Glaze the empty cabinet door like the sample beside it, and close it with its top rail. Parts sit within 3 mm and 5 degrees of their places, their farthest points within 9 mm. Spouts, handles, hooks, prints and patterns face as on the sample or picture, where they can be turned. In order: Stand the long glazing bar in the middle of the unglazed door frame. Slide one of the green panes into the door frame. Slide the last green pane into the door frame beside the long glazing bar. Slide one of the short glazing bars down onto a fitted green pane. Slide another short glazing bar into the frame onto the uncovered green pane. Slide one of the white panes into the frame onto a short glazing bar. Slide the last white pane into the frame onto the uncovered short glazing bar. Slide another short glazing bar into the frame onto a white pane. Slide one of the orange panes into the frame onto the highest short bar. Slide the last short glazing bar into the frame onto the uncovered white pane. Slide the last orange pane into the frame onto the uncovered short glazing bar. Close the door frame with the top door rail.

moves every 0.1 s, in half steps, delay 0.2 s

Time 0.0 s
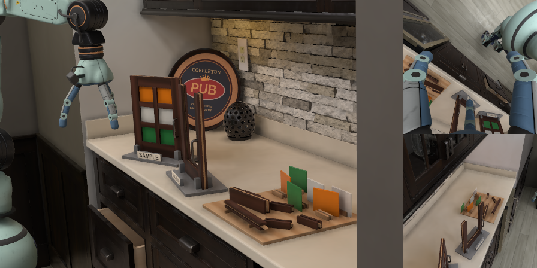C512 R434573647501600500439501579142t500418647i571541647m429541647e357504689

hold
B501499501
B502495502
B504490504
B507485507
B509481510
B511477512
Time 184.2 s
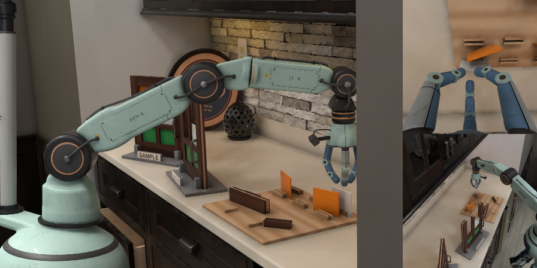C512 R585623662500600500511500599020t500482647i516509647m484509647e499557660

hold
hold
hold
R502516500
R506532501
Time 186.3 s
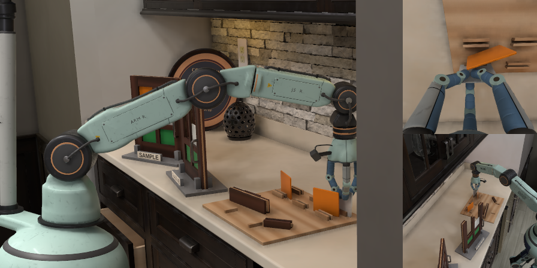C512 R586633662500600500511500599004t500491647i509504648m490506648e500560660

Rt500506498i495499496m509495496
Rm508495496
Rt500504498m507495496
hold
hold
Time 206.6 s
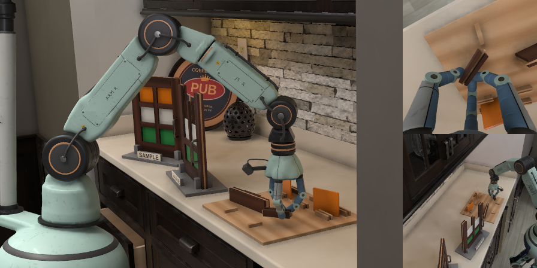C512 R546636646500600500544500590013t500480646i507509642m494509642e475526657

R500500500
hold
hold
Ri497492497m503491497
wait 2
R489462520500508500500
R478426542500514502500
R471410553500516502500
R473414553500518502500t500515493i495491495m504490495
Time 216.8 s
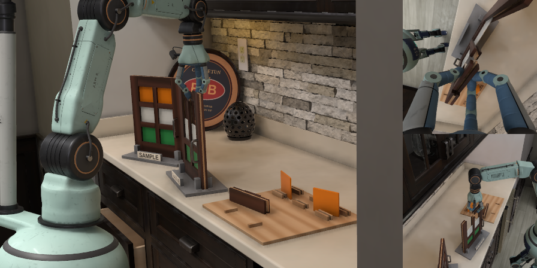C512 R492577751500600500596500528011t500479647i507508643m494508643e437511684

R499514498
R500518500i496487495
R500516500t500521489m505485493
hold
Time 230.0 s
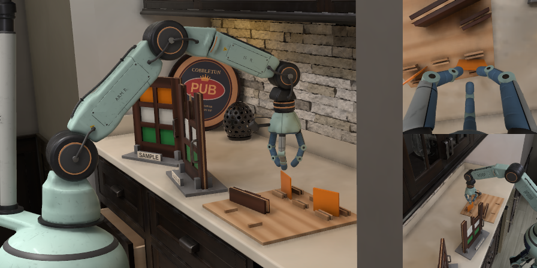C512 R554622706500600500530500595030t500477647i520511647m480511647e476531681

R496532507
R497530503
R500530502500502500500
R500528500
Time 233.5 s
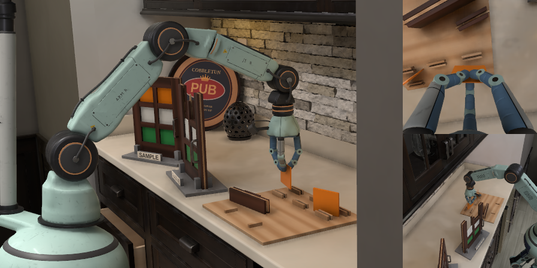C512 R553625708500600500531500595003t500491646i507503647m490506647e476532682

R415436519
R421432521
R429426522
R432422525501498502500
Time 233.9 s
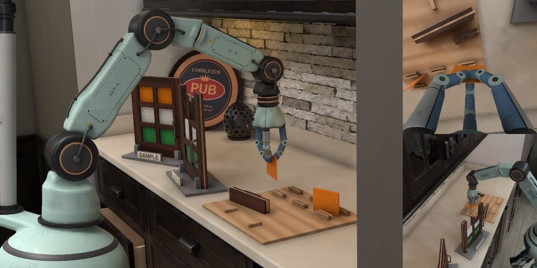C512 R541617710501600500530500595003t500491646i507503647m490506647e465523681

R438418529
R443416532500498502500
R449414535
R453412536
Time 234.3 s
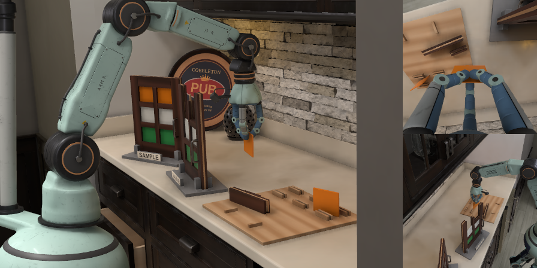C512 R526600716501600500529499596003t500491646i507503647m490506647e451514679

R456412537
R457412541500498500500
R460416546
R460416550
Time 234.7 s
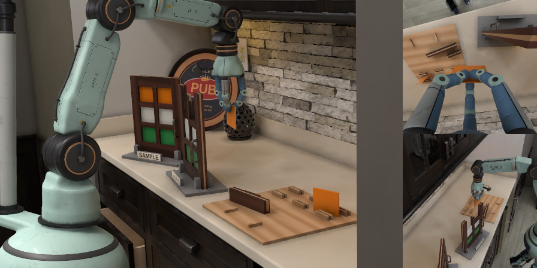C512 R515581723501600500529500596003t500491646i507503647m490506647e442510677

R455424553
R450432558500498502500
R443450561
R438468562
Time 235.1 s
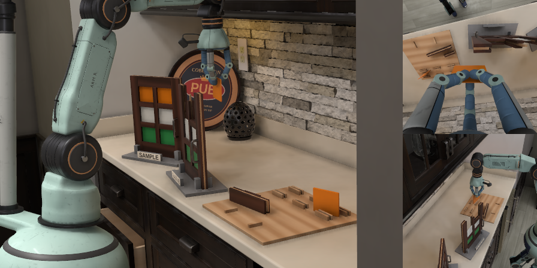C512 R506563734501600500528500596003t500491646i507503647m490506647e439510679

R443490550
R453504536502498500500
R473506518
R490502506
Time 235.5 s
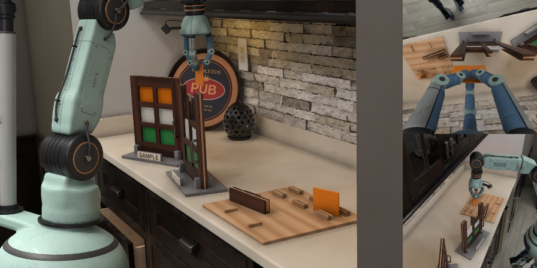C512 R493555747501600499527500596003t500491646i507503647m490506647e437510683

hold
hold
hold
hold
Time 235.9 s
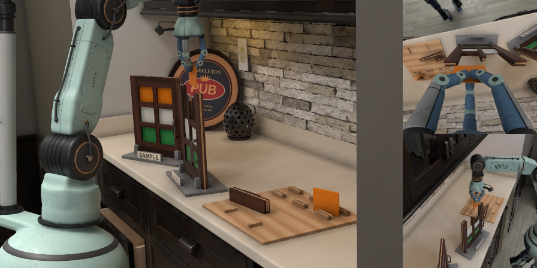C512 R490556749501600500526500596003t500491646i507503647m490506647e436510682

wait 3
R498512500
R498522500
R499524498
R500522498
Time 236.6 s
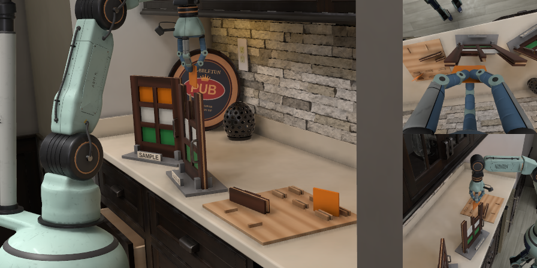C512 R490557749501600500526499596003t500491646i507503647m490506647e436510682

R500526498
R500530500498502500500
R500532500
R501532502
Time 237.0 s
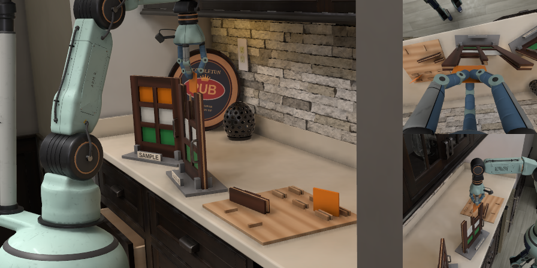C512 R490562749501600500526499597003t500491646i507503647m490506647e435509681

R500520500498500500500
R500506500
hold
hold
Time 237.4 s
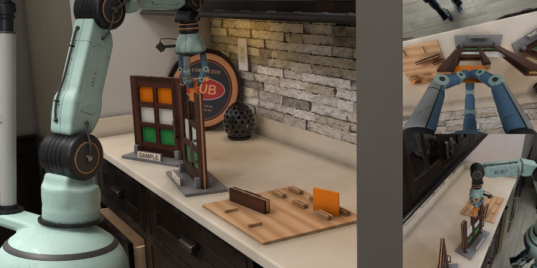C512 R490568749501600499527501596003t500491646i507503647m490506647e435510682

Rt500503498i495500497
hold
hold
R500504500
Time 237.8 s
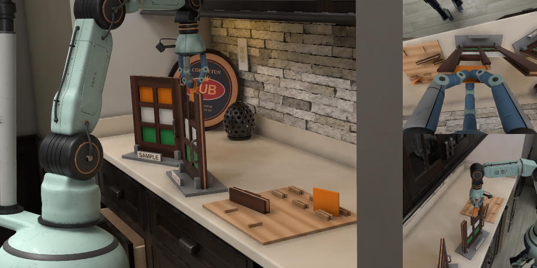C512 R490568749501600499527501596003t500491646i507503646m490506647e435510682

R500510500
R500512500
R500512500500502500500
R500508500
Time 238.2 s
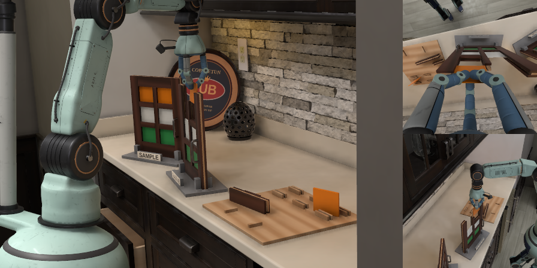C512 R490570749501600499527501596003t500491646i507504646m490506647e435510682

hold
hold
Rt500502499i496499498
hold
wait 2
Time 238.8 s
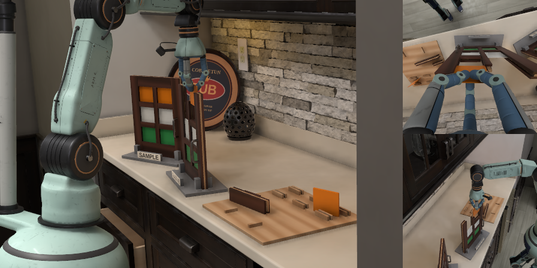C512 R490571749501600499528501596003t500491646i507503646m490506647e435510682

R500520500500500498500
R498542500502498492500
R496552499504500482500
R493548496508500475500
R495538497506500483500
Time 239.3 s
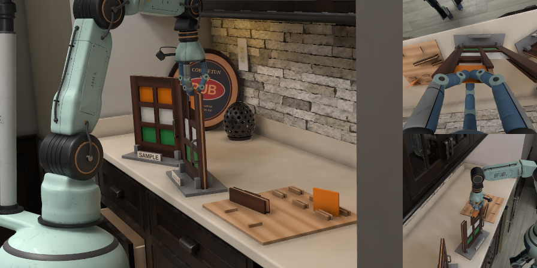C512 R490576749503600499527500596003t500491646i507503646m490506647e434509681

R499526498
R500516500
R500504500500500500500i497499499m504497498
Rt500501500i499500500m501499500
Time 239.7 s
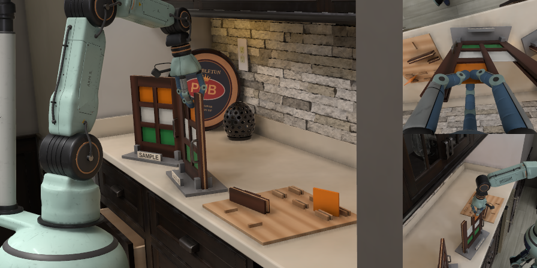C512 R489584749515599503527493596003t500492646i507504646m490507647e431507677

Rt500499500i501501500m499501500
Rt500496500i503502500m497502500
Rt500494500i505503500m496502500
Rt500493500i508505500m494503499
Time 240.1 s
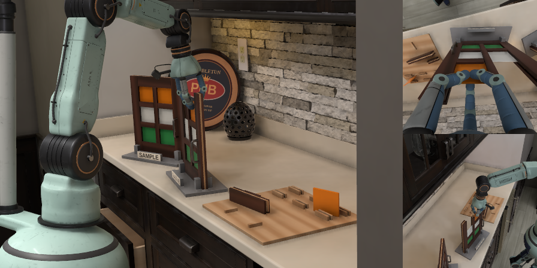C512 R489585749515599503527493596005t500491646i508504646m489507647e431507677

Rt500495501m497501500
R500500500t500496501i504503501
hold
hold
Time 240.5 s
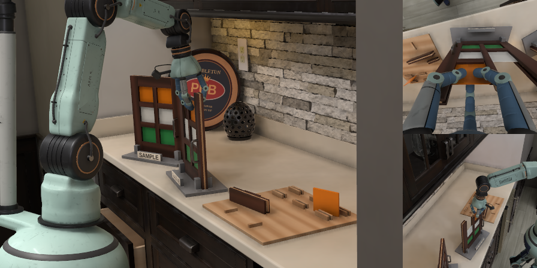C512 R489585749515599503527493596018t500484646i515508646m484510647e431507677

R498478500
R492458498
R469460493
R444474485
R427484479
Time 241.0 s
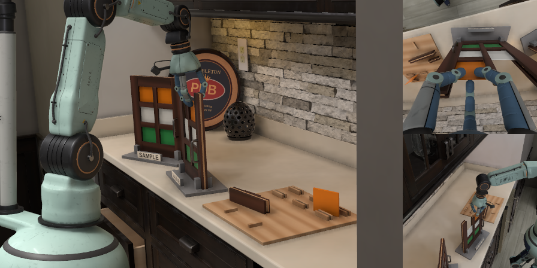C512 R489580749515599503527493596020t500482647i516509647m484509647e430507676

R425490478
R452496487
hold
hold
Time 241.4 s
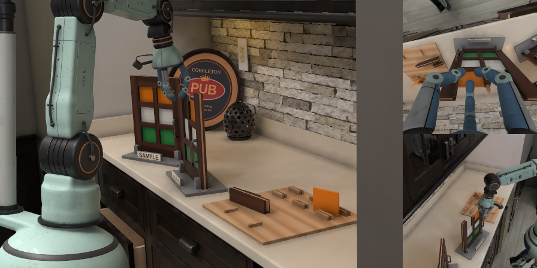C512 R474576745515599503527493596020t500482647i516509647m484509647e423504668

hold
hold
hold
hold
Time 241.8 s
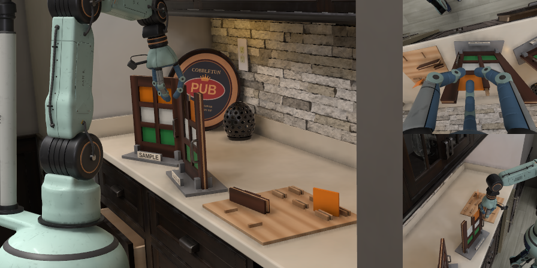C512 R472576744515599503527493596020t500482647i516509647m484509647e423504666

hold
R511506461501494496500t500501500i499499500m501499500
R523514421503490495500
R531524401503488495500
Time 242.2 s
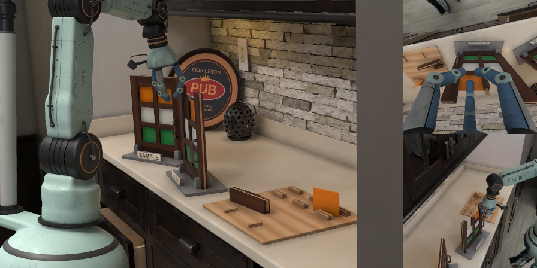C512 R473576744515599503527493596020t500482647i516509647m484509647e423504667

R538536406503488495500
R550548419503488495500
R560554430502486492500
R568560438502486492500
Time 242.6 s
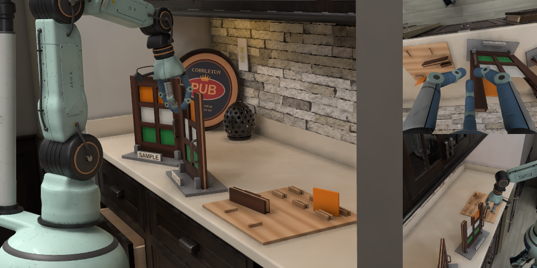C512 R480583724519598508517489598018t500483647i515508647m485509647e414503656

R572562445502488492500
R576564454502488492500
R581566461502488492500
R583566468504488493500
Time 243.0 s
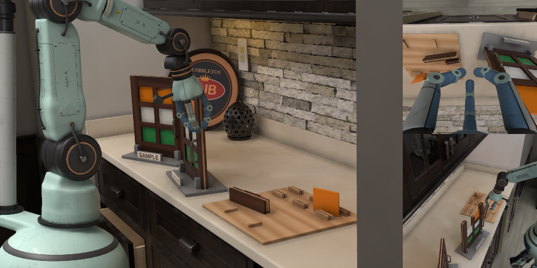C512 R495596711523597511507487599018t500483647i515508647m485509647e413503658

R584568472504486493500
R580568475502488492500
R574570480502488492500
R559562485504490493500
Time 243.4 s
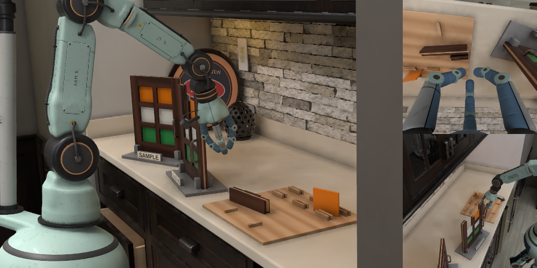C512 R513610704525595516496484599018t500483647i515508647m485508647e426505666

R543550490503492495500
R522528495
R507510497
hold
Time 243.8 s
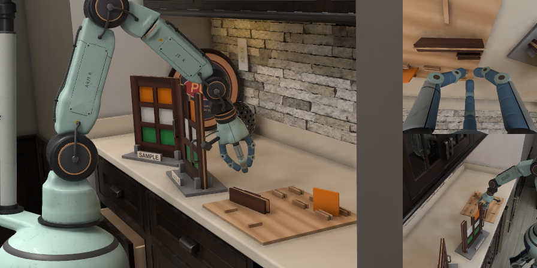C512 R524622701528594520489483598018t500483647i515508647m485508647e441508671

R500500502
hold
hold
hold
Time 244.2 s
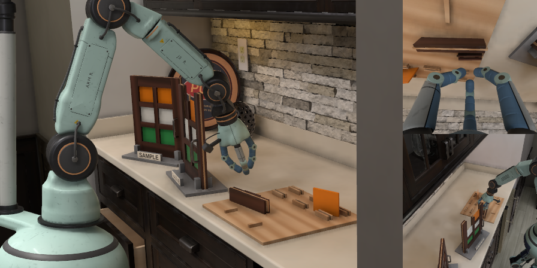C512 R525623701528594520489483598018t500483647i515508647m485508647e442509671

R510532509
R521562517
R525570518
R521560515
R512542511
